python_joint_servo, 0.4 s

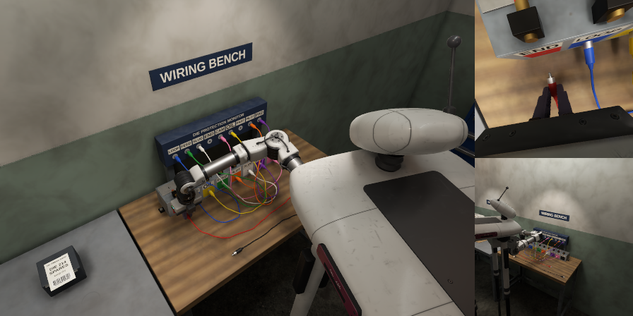R joints -7 100 -99 97 -91 78 83, 580 447 911, 15 6 -99, 37 -93 0, 13. Torso joints 656. Base. Camera -212 439 1872, 73 -19 -65, -26 -97 -1
arm.servo_j([-0.127, 1.739, -1.736, 1.691, -1.588, 1.367, 1.444])
arm.gripper.move(0.013)
torso.move(0.656)
base.move(0.000, 0.000, 0.000)

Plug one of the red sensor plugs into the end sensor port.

arm.servo_j([-0.152, 1.726, -1.743, 1.586, -1.589, 1.361, 1.366])
arm.gripper.move(0.000)
